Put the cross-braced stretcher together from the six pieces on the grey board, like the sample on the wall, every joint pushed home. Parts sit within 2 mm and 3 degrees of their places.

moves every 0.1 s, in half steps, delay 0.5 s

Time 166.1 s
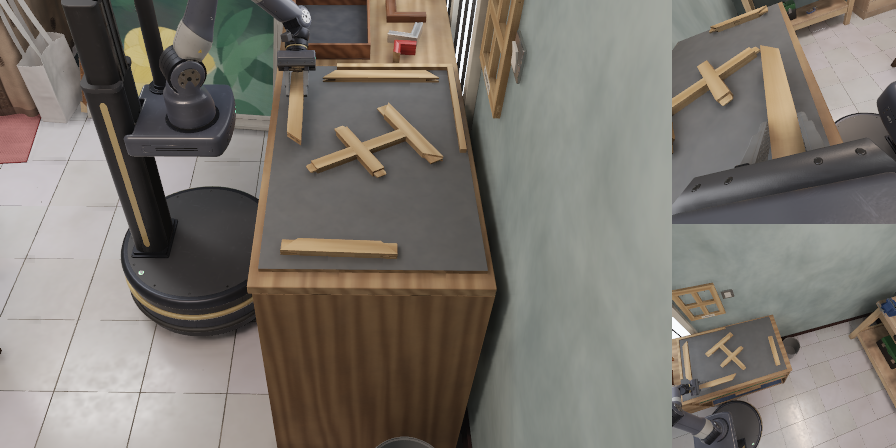C546 R467795666505559419400499494040e415694688

R513488485500462500500
R514488487499464498500
R514488487499464498500
R514488487500462500500
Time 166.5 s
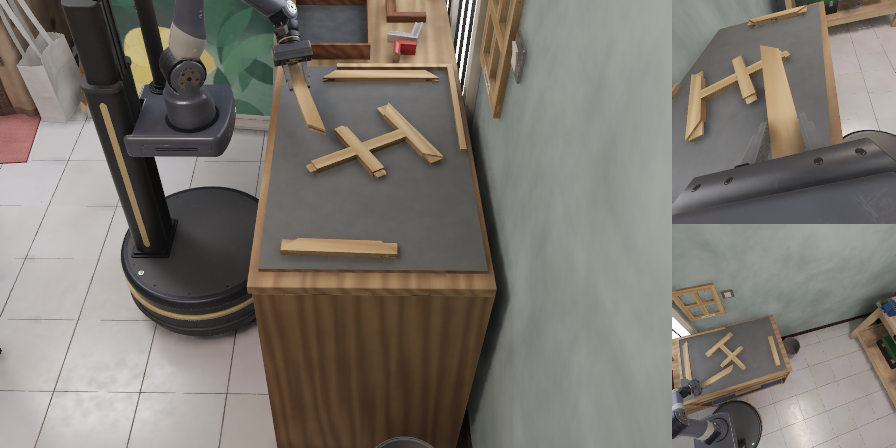C546 R470789663527559424406499466040e403690682

R512490488500462500500
R512492488500462500500
R512496488500464500500
R512500488501464502500
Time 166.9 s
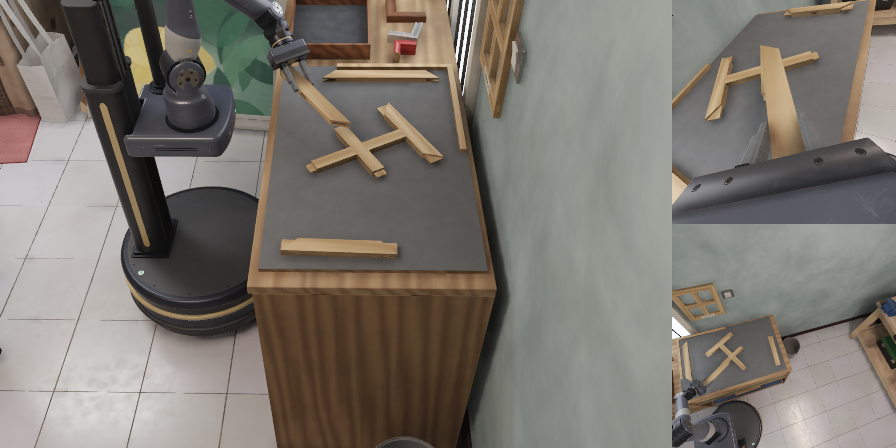C546 R473787660548559435420499441040e393688676

R510502489502466505500
R507504490502468510500
R506504493502470510500
R507506495505472507500
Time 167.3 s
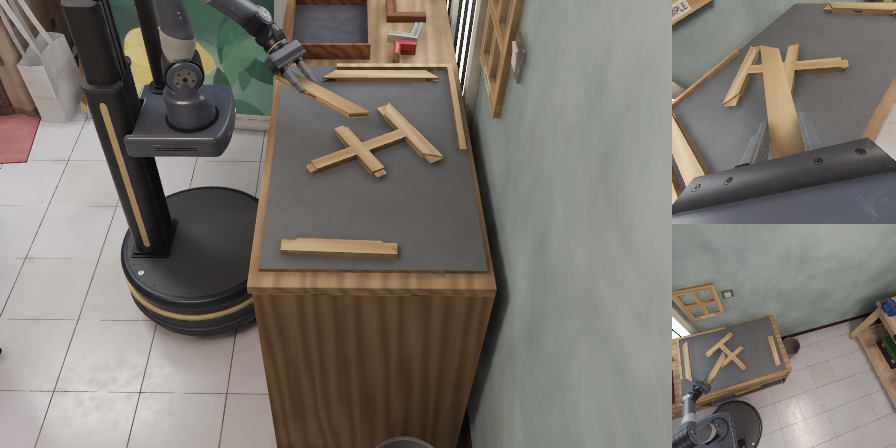C546 R476785657565559452441499420040e382687673

R508506494503472503500
R508506492503472501500
R506508493502472499500
R506508493502472495500
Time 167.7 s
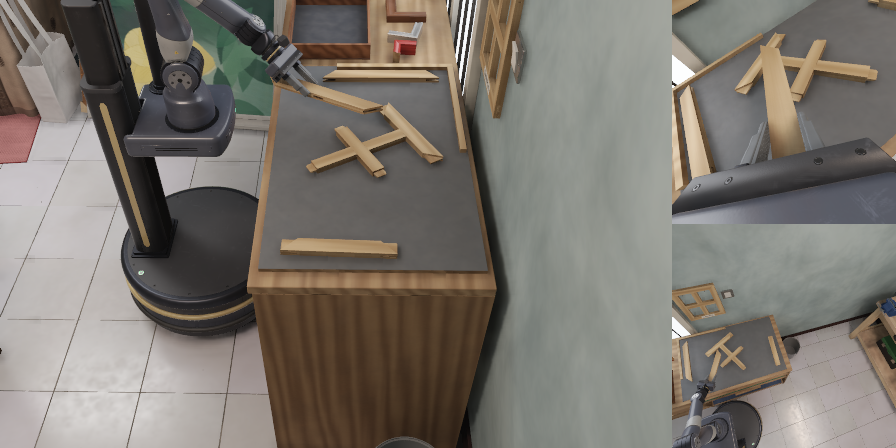C546 R478786655571564471463498407040e378687674

R508506492500472491500
R509508491498470490500
R509508490498468490500
R508510488499466492500
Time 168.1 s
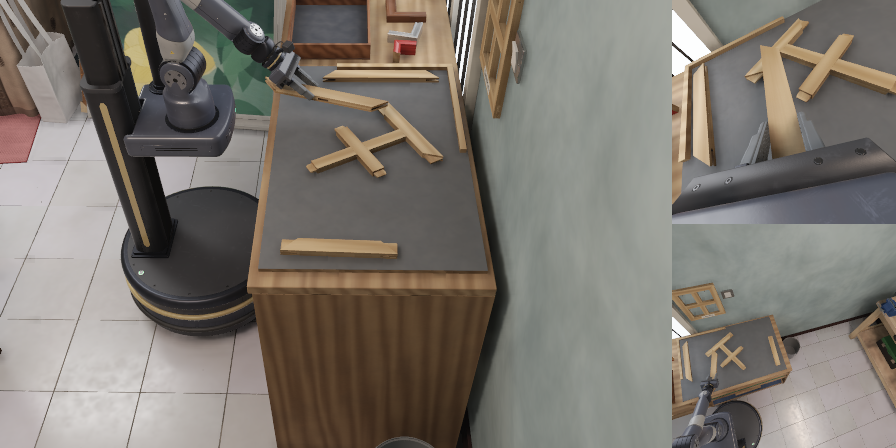C546 R480789654574566491487501401040e381687674

R509514490499464494500
R507522490501462497500
R504530489500464500500
R504544489500470500500
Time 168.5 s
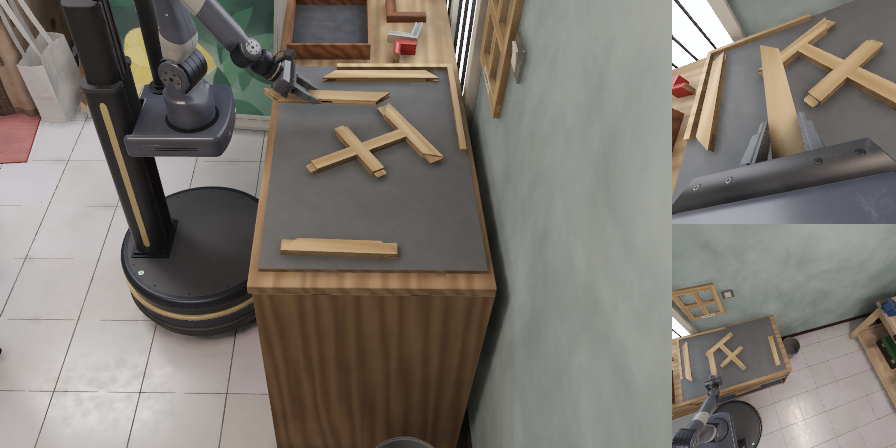C546 R482790652578562506507501400040e390687671

R504554494499478498500
R503554497500488500500
R500544500
R498528501
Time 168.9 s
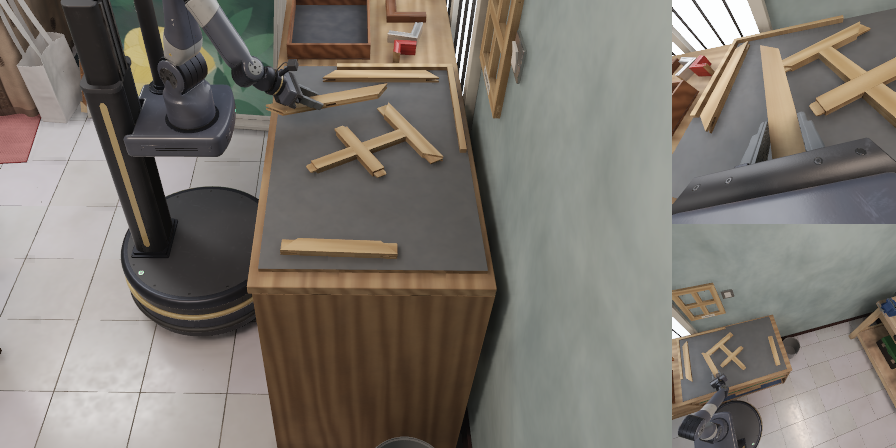C546 R483794650576559528535500406040e402690660

R498512501500500500500
hold
hold
hold
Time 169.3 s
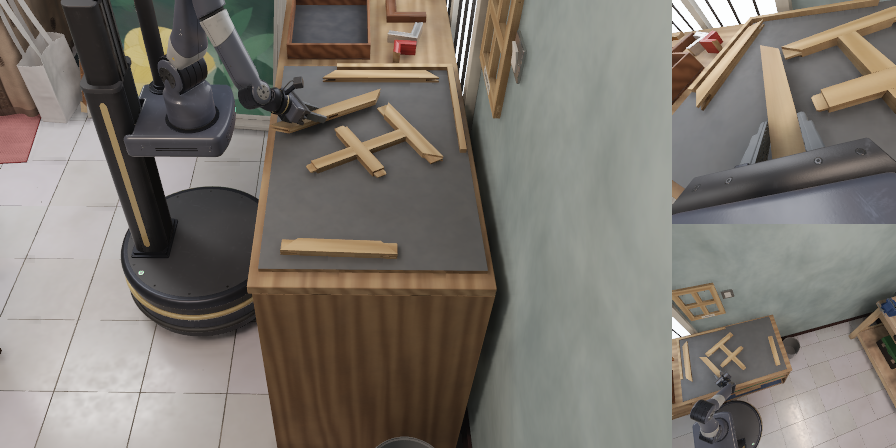C546 R484805649571559539548500412040e414695650

R498502495500498500500
R498500490
R502500486
R507500482
R511500480
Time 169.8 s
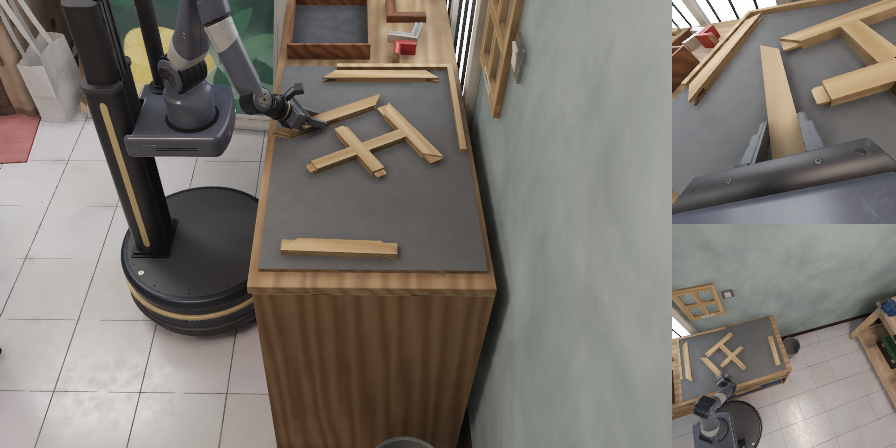C546 R484808649571559539548500412040e415696649

R512500482
R512500484
R512500484
R512500482
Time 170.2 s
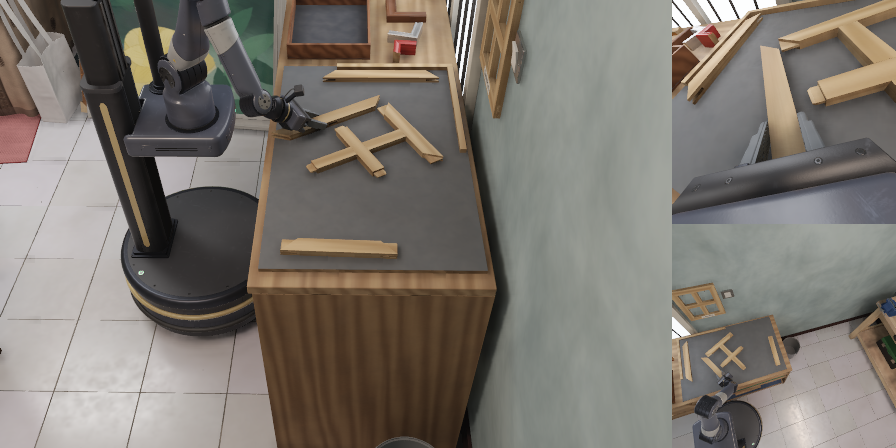C546 R484808646571558540549500413040e415697647

R510500483
R509500485
R510500487
R508500488
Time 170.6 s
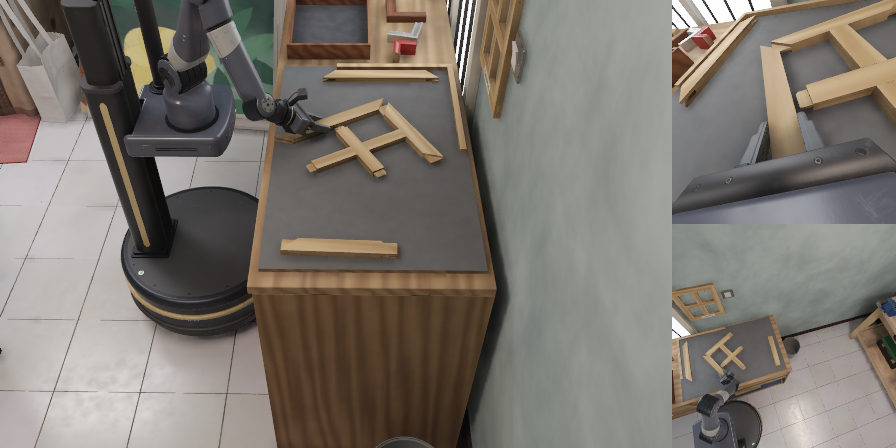C546 R487808642571558540549500413040e417698645

R507500490
hold
R501500497498500501516
hold
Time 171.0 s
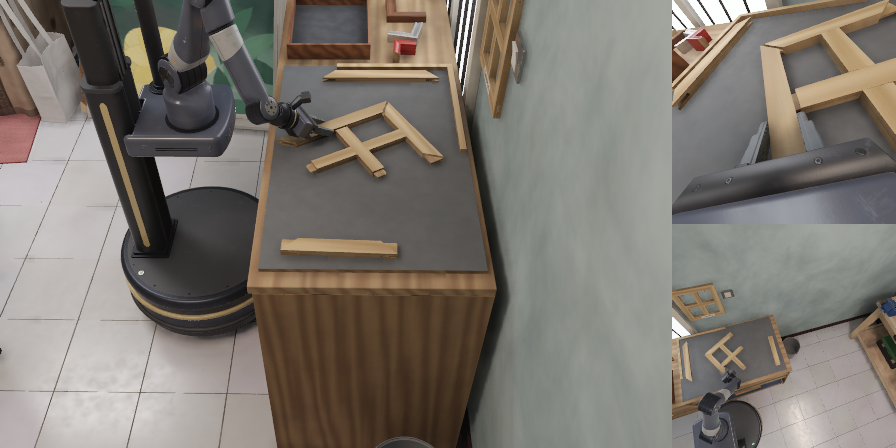C546 R489808639571558540549500413040e418699643

R500498500
hold
hold
hold
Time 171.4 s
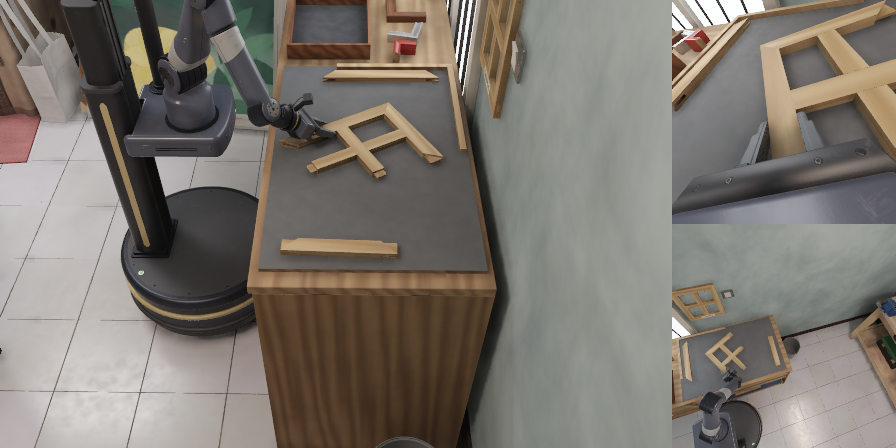C546 R490808638571559539549500413050e418699643

hold
hold
R499500503
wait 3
R492468497
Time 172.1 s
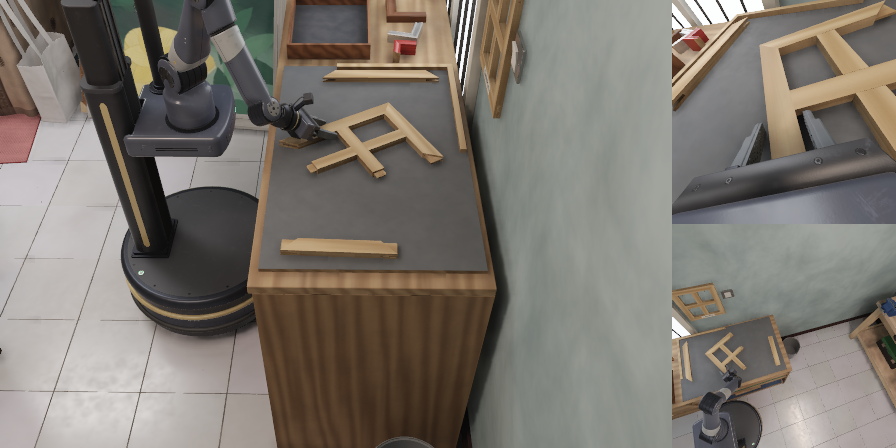C546 R490808638571559539549500413056e418699643

R487438499502502499500
R491424524500506500500
R501426552500512500500
R513440573500516500500
R520456585500518500496
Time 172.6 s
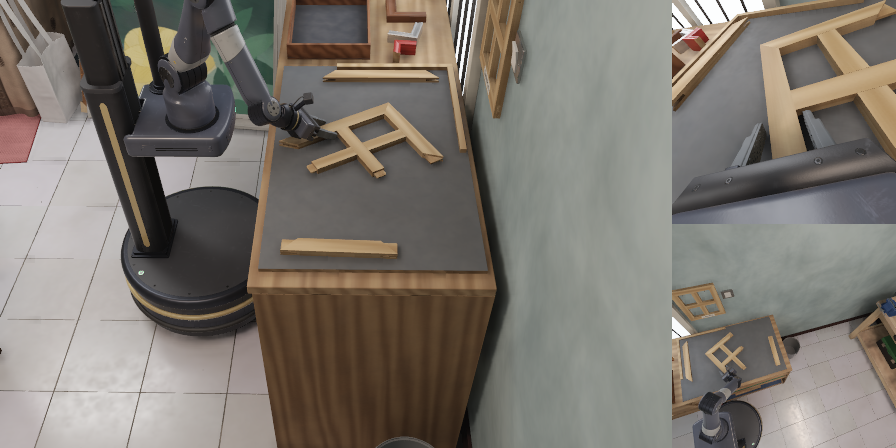C546 R490807638570559539549500413056e416698644

R521470587501518502500
R518480580502516504497
R517488573500516504500
R517494573500516504500
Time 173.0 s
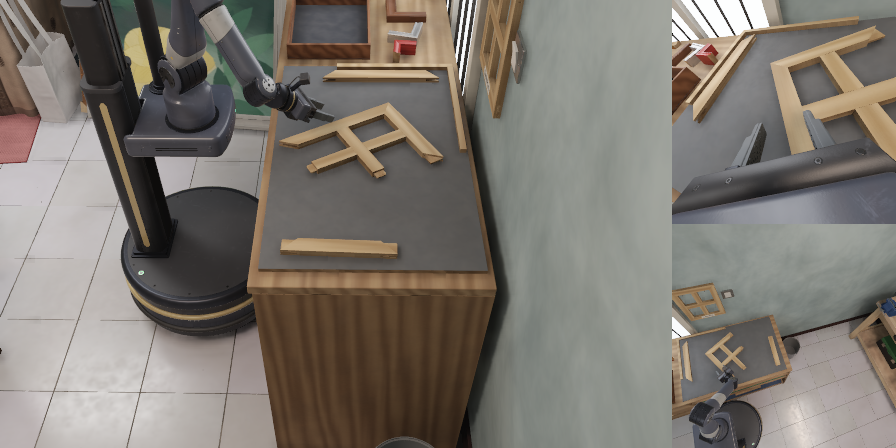C546 R490791645573559534543500410056e403690660

R517500569499514507500
R516504567499514507500
R516506565498516505500
R515510563497516503497
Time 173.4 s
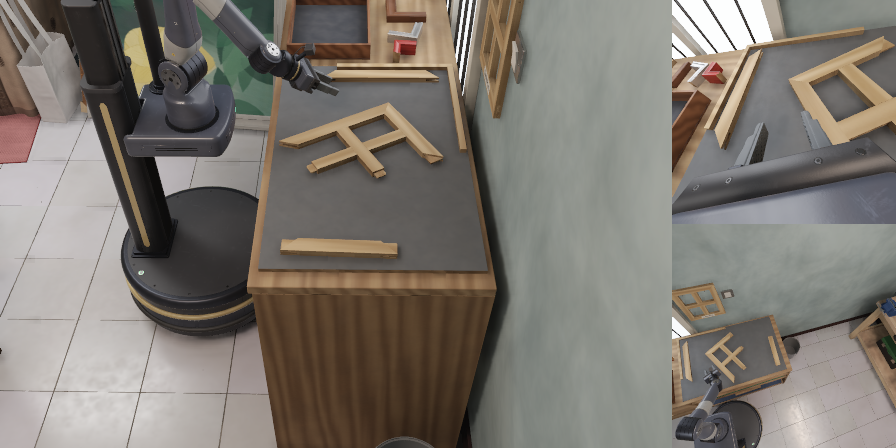C546 R494786663576561524530501405051e395688670

R517512563498516501500
R518514564499516498500
R517514563501514493500
R516512561502512490500
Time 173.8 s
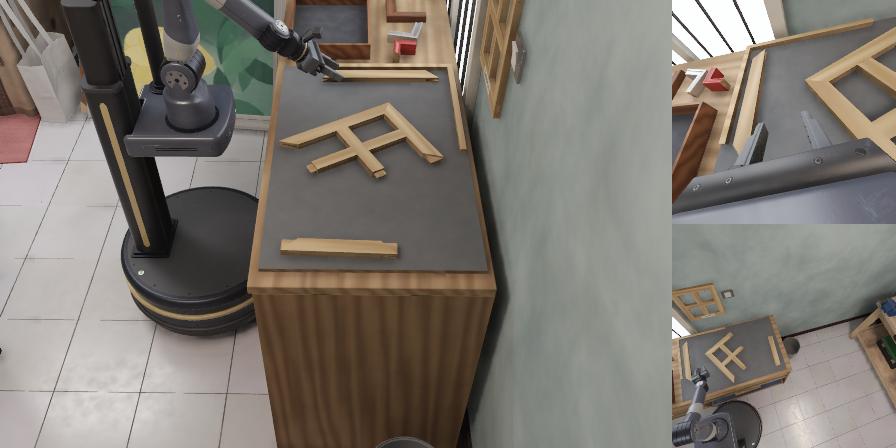C546 R498786679575565514518500402051e395688673

R515510554502510490500
R513508545503508492500
R506504524
hold
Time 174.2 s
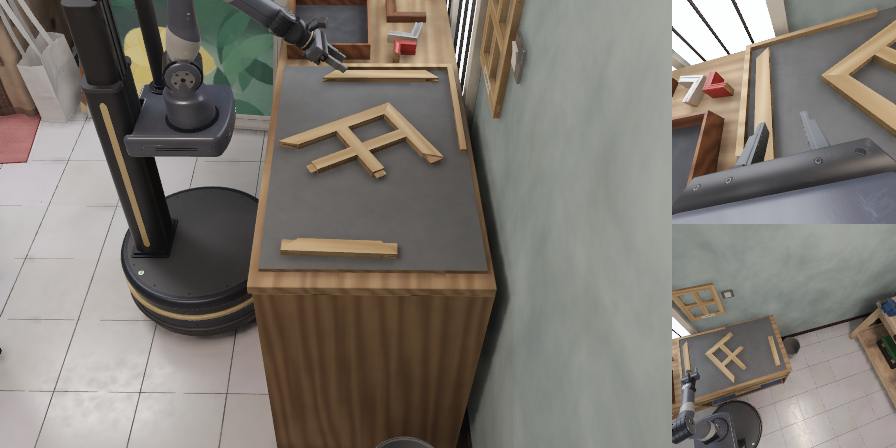C546 R502789693576565503506498400048e402689678

hold
hold
hold
R498500496
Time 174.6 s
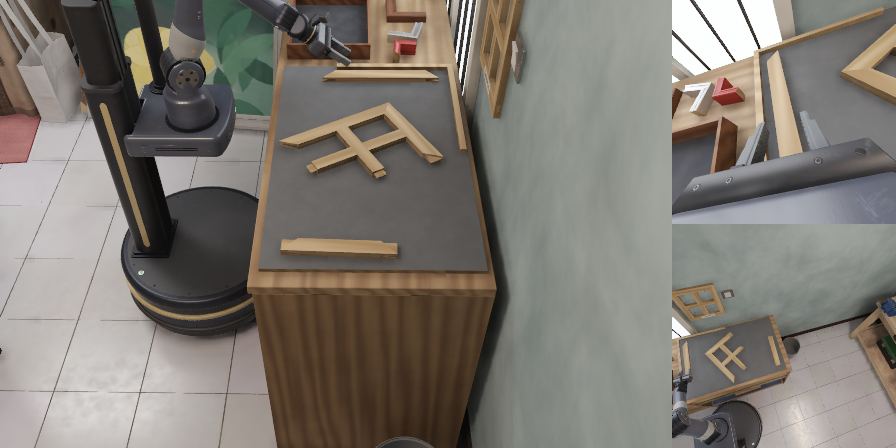C546 R505791704580559499499499400048e408691684

hold
hold
hold
R519514498500500500505
R536530497
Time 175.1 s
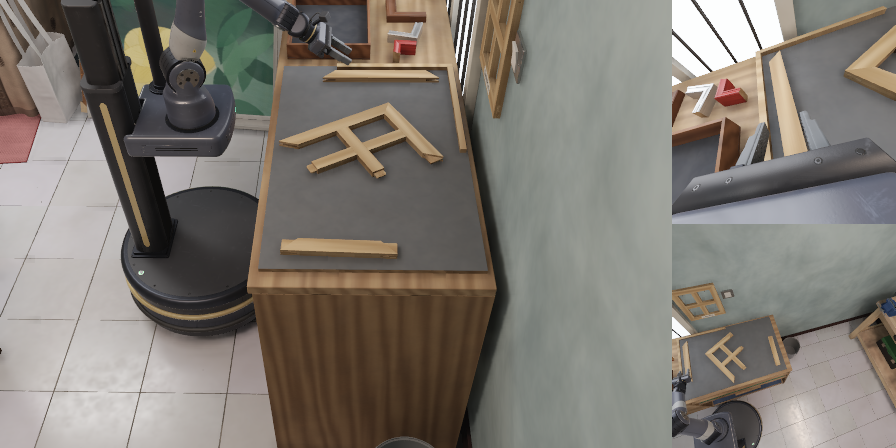C546 R505792704580559499499500400048e408691683

R548542499
R548544501
R543542498
R537538499
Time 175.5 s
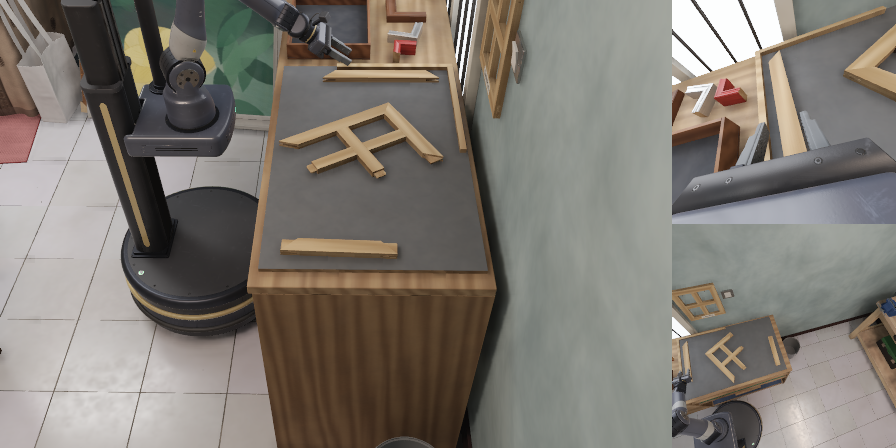C546 R507793704580559499499500400049e410691684

R528530499
R519522498
R508510499
R502502499
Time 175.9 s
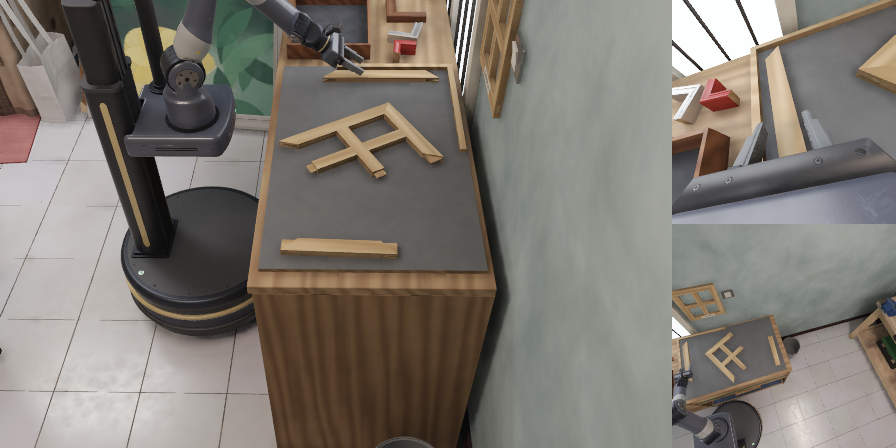C546 R517802704580560499499500400053e424697688

hold
R499498498500500500474
hold
R499500498
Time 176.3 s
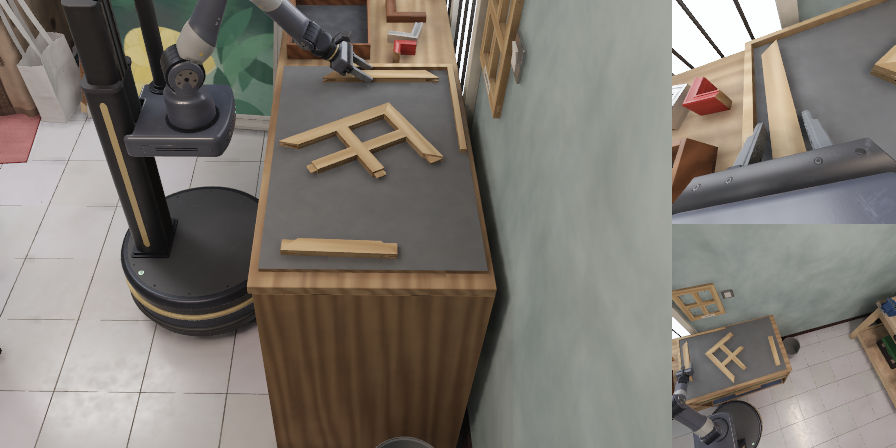C546 R522808704580560499499500400053e431701689

hold
hold
hold
R498472496
R499444492501498497500
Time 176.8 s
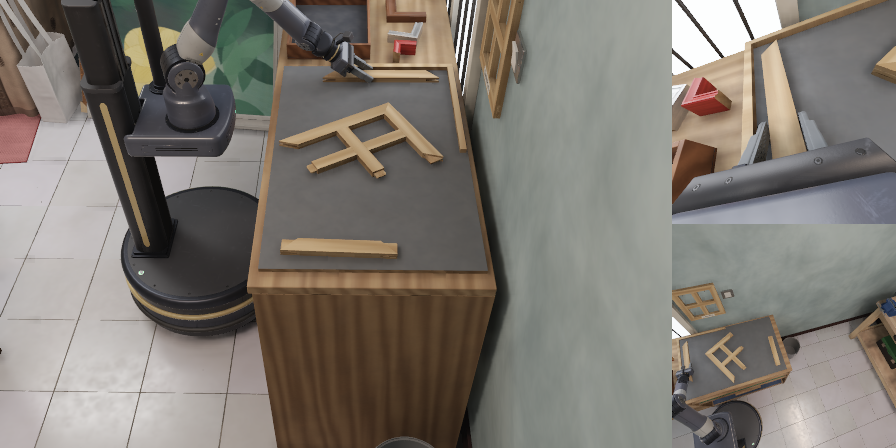C546 R522808704580560499499500400040e431701689

R499438472500498500500
R499450448498498505500
R501466432499496507500
R501480428499494507500
R502488425499494507500
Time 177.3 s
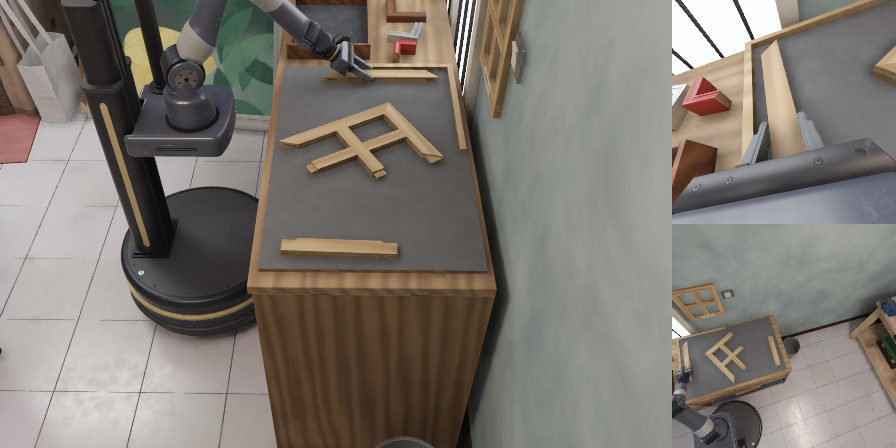C546 R522804704580559499499500400040e427699687

R502494425499492507500
R500496426500490504500
R501498428501490502500
R504498424503490497500
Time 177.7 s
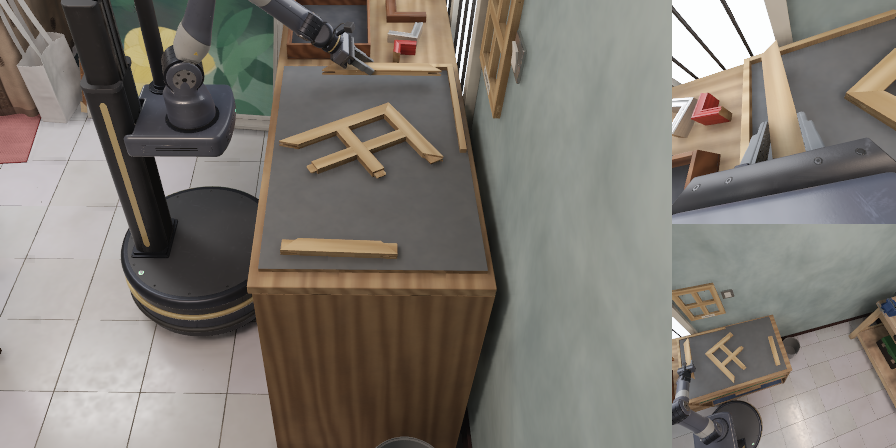C546 R522795692578563501502499400040e420694679

R505498417501488493500
R503496407500488491500
R504498400502488490500
R506498395500490491500
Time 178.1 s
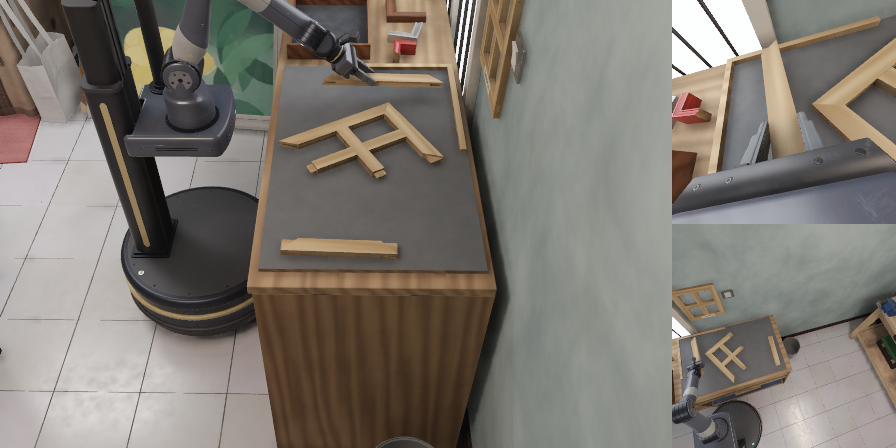C546 R522794676574567506509499400040e419694672

R504498395499490494500
R503500394500490496500
R501500394501490497500
R503500394499488498500
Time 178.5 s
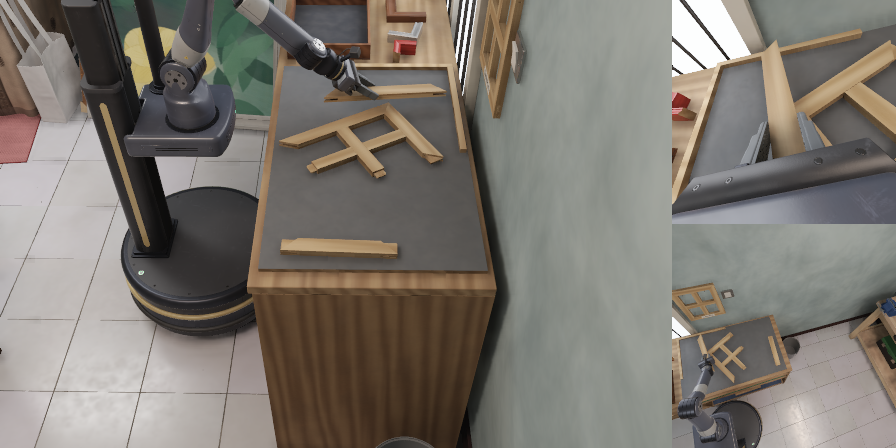C546 R523794657576563515518501402040e422696662

R503500394499488498500
R501500394500490500500
R502500396500490500500
R503500403500490500500
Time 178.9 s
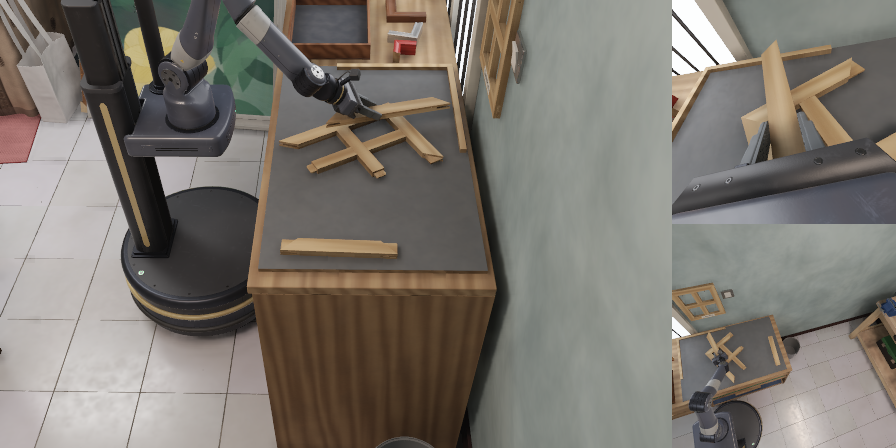C546 R524794634577559522526501404040e425700649

R503502407500490500500
R501502414499490498500
R501504423499492498500
R503510427499492498500
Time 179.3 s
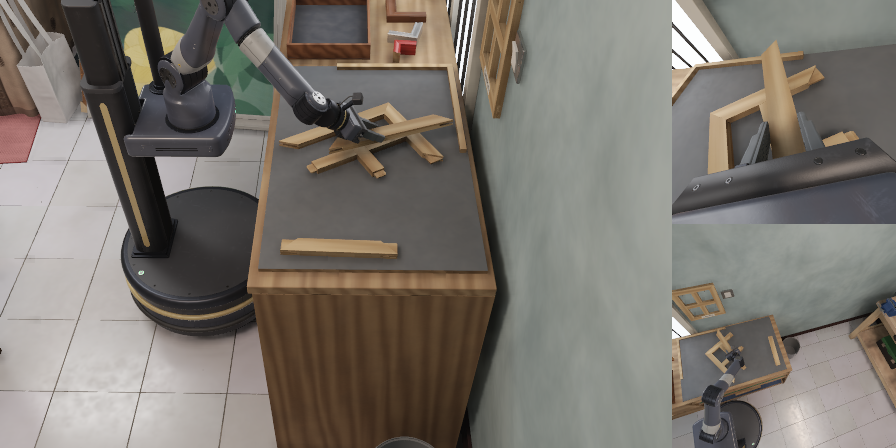C546 R524794610575559529535501406040e429708635

R501518432500492500500
R501530443500494500500
R501540458
R501544478499498498500
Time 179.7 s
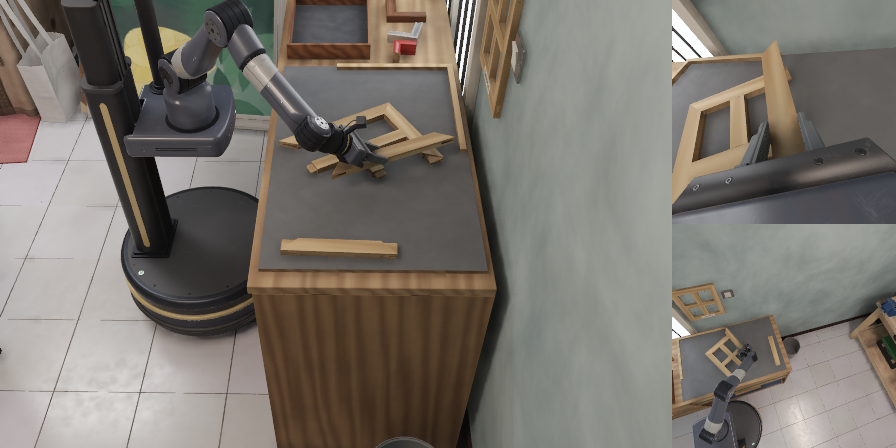C546 R525795588573559535543501410040e432719622

R499538494
R498524501
R498510501
R498502501
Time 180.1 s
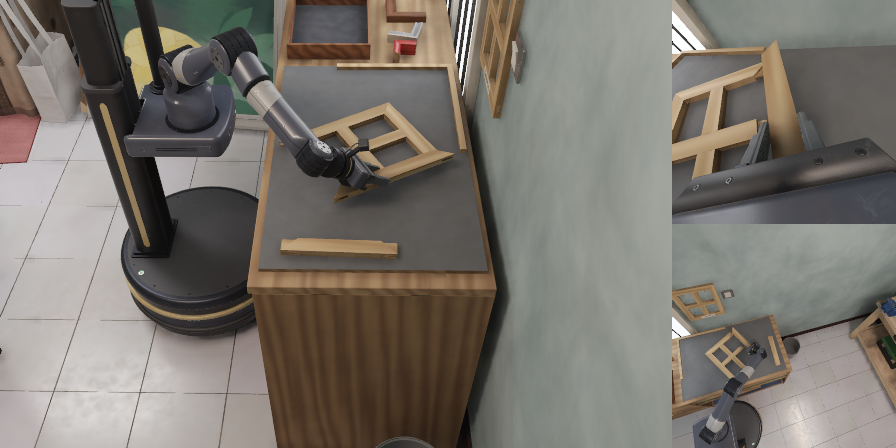C546 R525801576571559539548501412040e435732613

hold
hold
R497502503
R494502507
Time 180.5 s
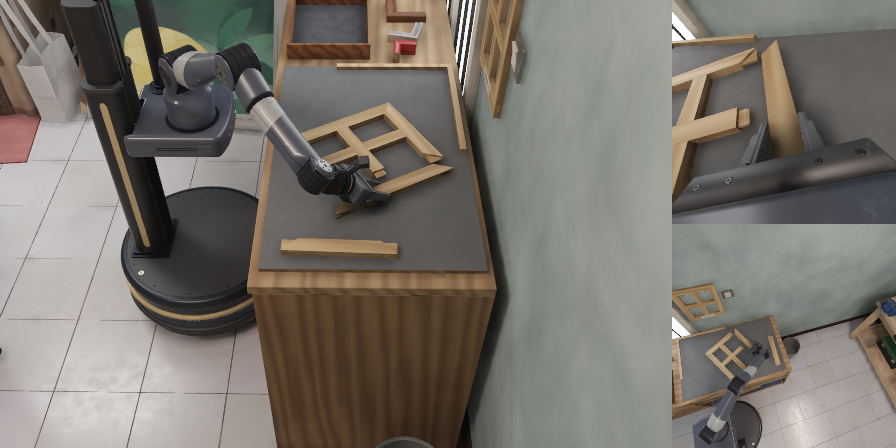C546 R525808574571559539548500412040e436736611

R489502514
R487502519
R488502523
R489502525
R490502526
R489502525501498502500
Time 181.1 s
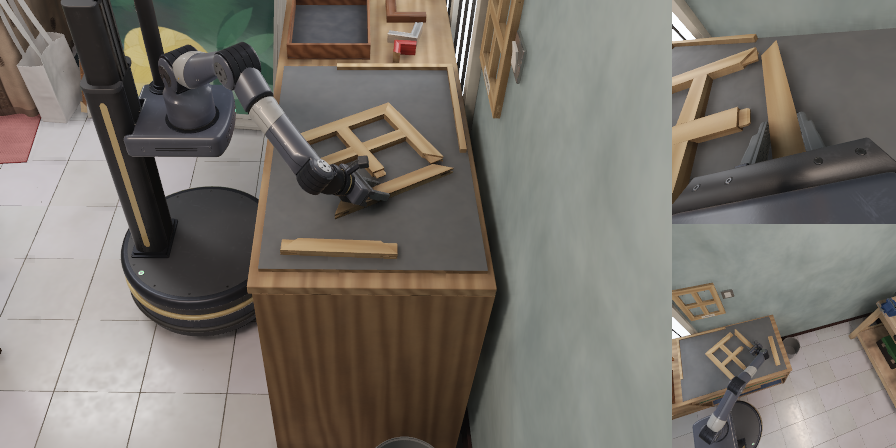C546 R525808575571559539548500412040e435734611

R488502523
R489502520
R489502520
R489502520
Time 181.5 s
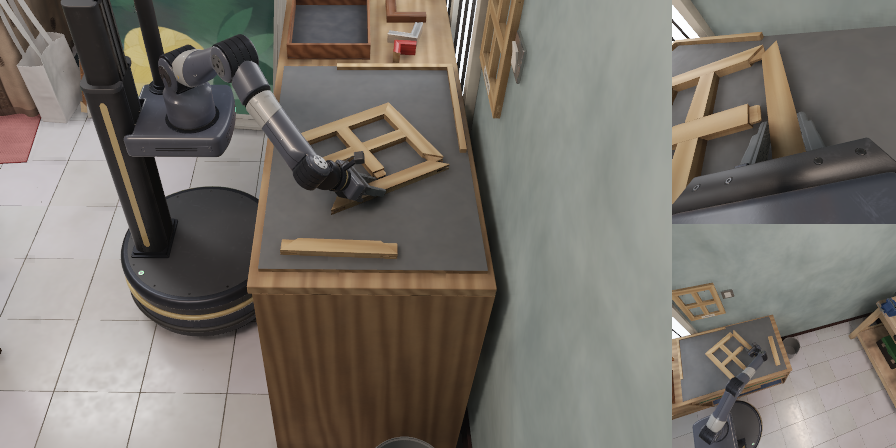C546 R522808580571559539548500412040e434730614

R491502519
R492502517
hold
R497502508501498502516
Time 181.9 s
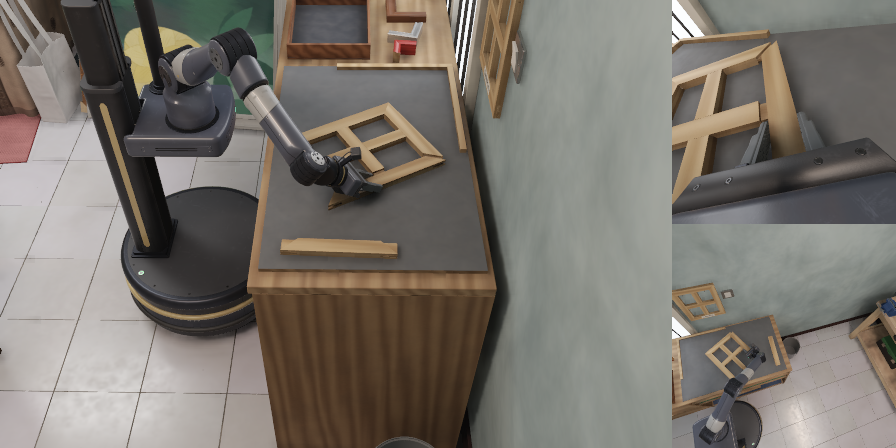C546 R520808583571559539548500412040e433727615

hold
hold
hold
hold
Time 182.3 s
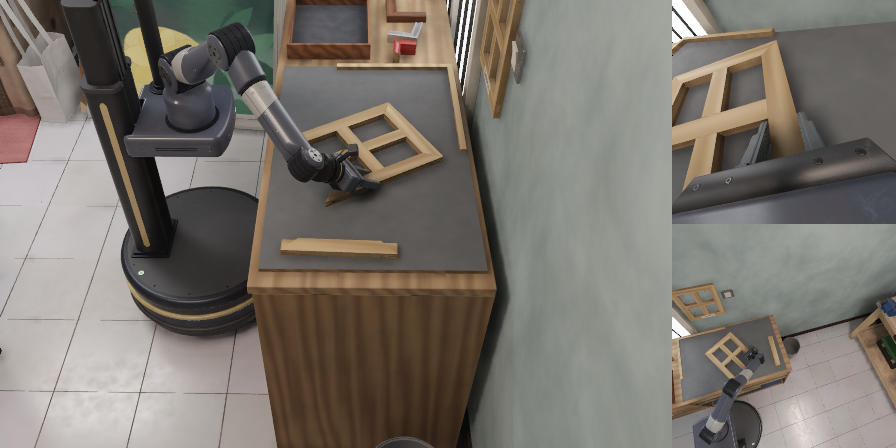C546 R519808586571559539548501412041e433725617

hold
hold
hold
R499498503
hold
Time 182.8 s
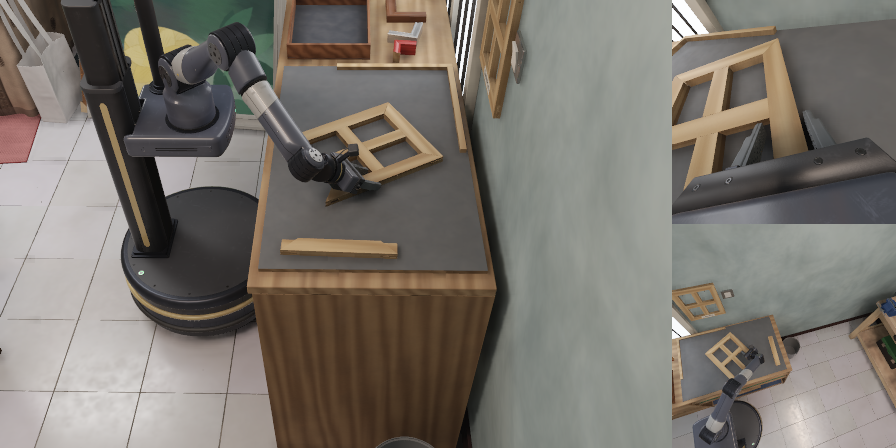C546 R519808587570559540549501413056e433725617

R499496503
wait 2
R492472497
R483446490497502499500
R467438469497508499500
R451446447500514500500
R440460428502520499500
R438476420500522500503
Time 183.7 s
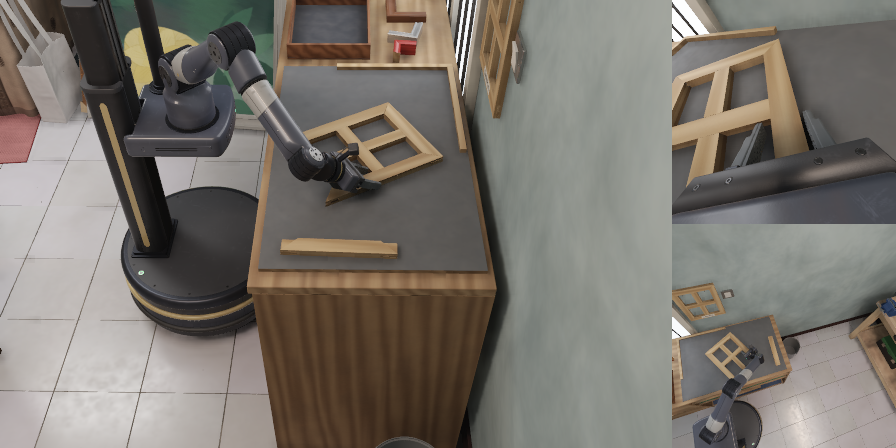C546 R519808587570559540549501413056e432724617

R436486415500524500500
R437490416499524498500
R436494415499524498500
R435498413500524500500
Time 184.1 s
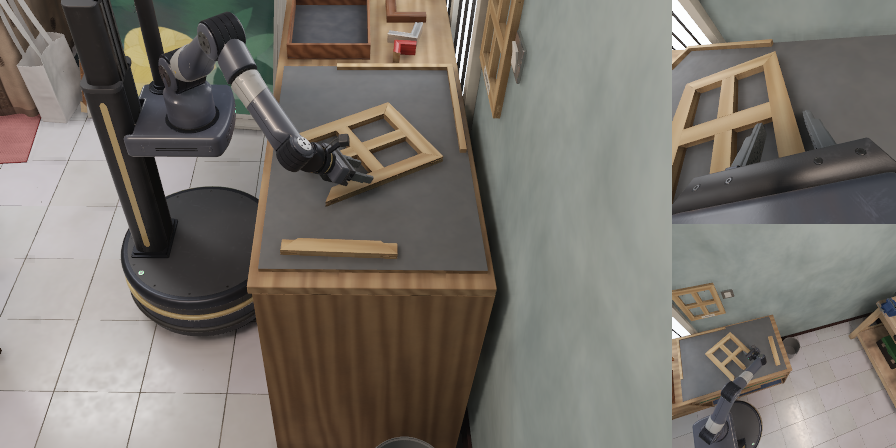C546 R511795578573559534542500409056e424717618

R438498414500524500500
R439498416500526500503
R441498421499524498500
R444498427499522498500
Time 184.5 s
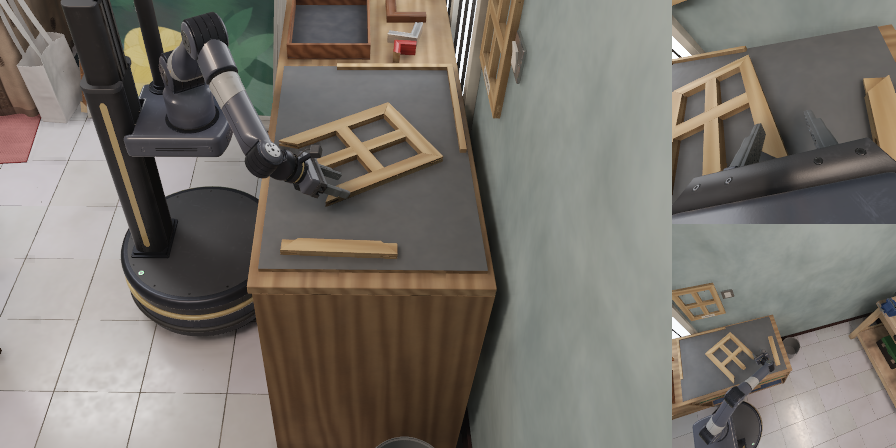C546 R497793559579558520525500403059e415717613

R454498441498518501500
R465498456498514501500
R481496476
R495498493500502500500
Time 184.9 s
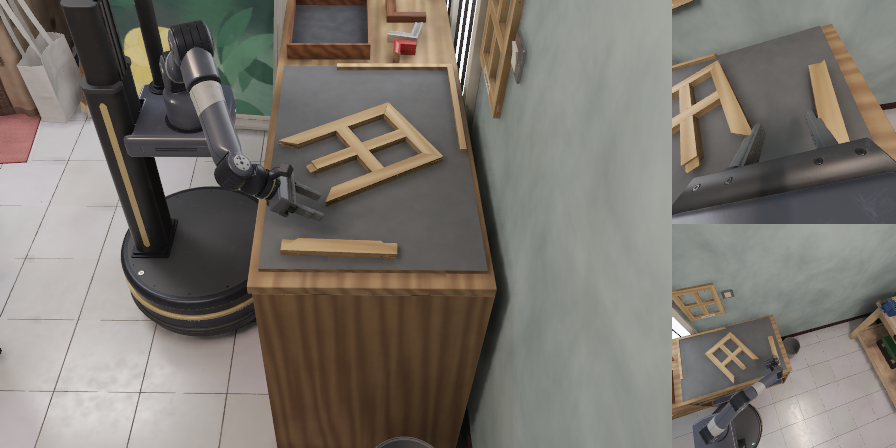C546 R483792540581558505506501400062e408719608

hold
hold
hold
hold
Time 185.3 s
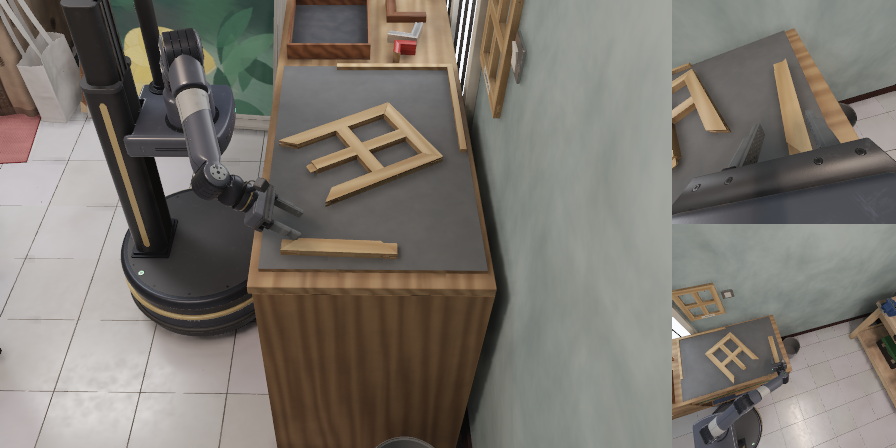C546 R473792528581558495494500400062e404721605

R502498504
hold
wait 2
R518514501
R539530498
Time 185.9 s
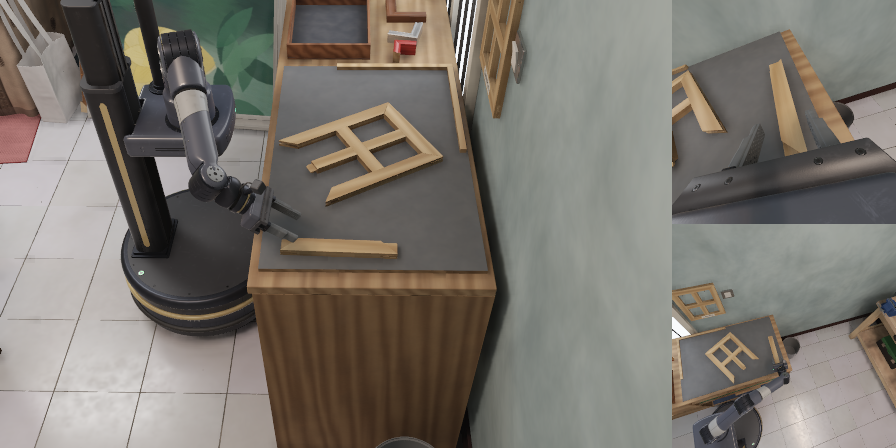C546 R473792528581558495494500400062e405721605

R550542500500498500500
R550544500
R543540498
R535536500
R526530499
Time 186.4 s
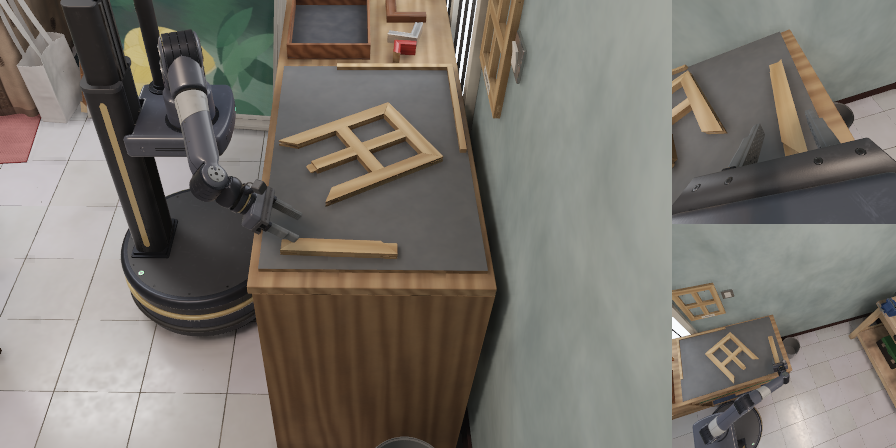C546 R476794528581558495494500400062e407724604

R520522500
R509510500
hold
R499498503
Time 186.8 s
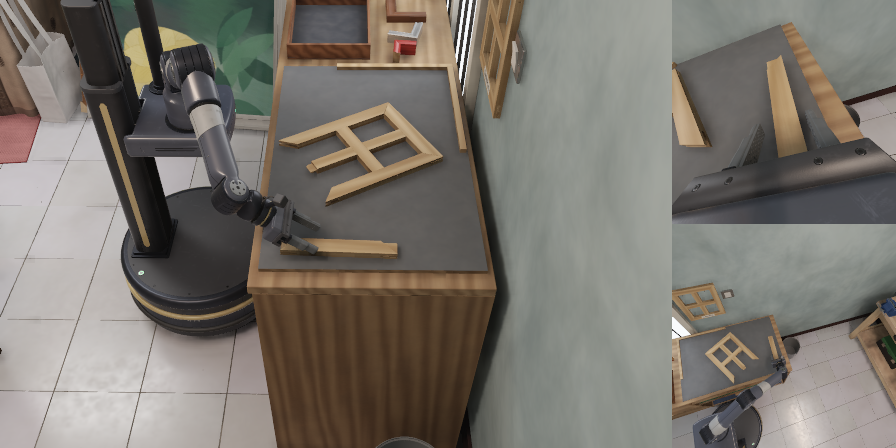C546 R486804527581558496495500400062e413731600

R499498503502500499464
hold
R500500500
hold
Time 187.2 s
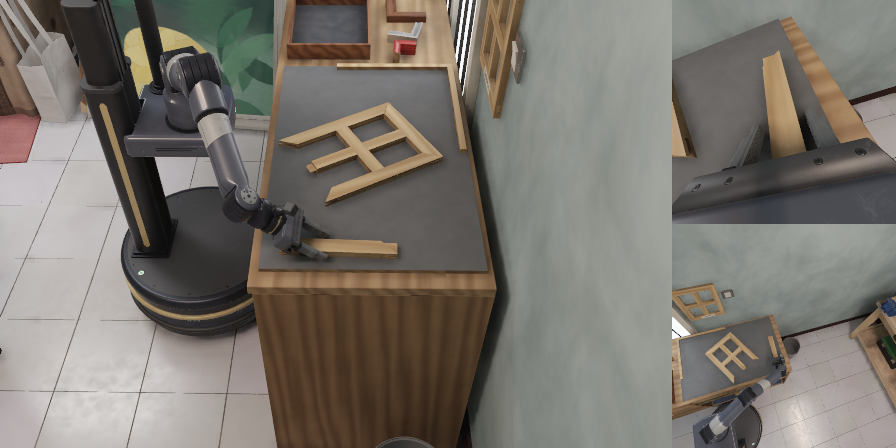C546 R490808527581558496495500400062e414734599

hold
R499498503
hold
hold
